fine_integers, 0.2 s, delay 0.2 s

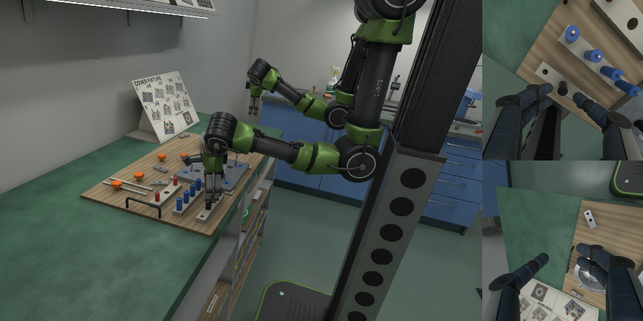R 468 -338 204, 9 -33 -94, -24 91 -34, 42, tips 0 -30 145, 12 29 147, -12 29 147. L 420 248 82, 0 0 -100, 55 -83 0, 30, tips 0 24 145, 12 -23 146, -12 -23 146. Base. Camera 142 983 560, 23 -88 -41, -94 -31 12
46815,-33818,20400,-3990,30220,-5322,4170,0,-2992,14533,1151,2887,14661,-1151,2888,14661,42034,24768,8168,30069,9097,-29,2995,0,2406,14518,1151,-2296,14650,-1152,-2301,14618,0,0,0

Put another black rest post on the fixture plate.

46807,-33837,20394,-3993,30229,-5320,4180,0,-2967,14575,1151,2937,14692,-1151,2938,14692,42002,24720,5631,30068,9096,-39,2217,0,2009,14525,1151,-1785,14662,-1152,-1935,14629,17,0,-2
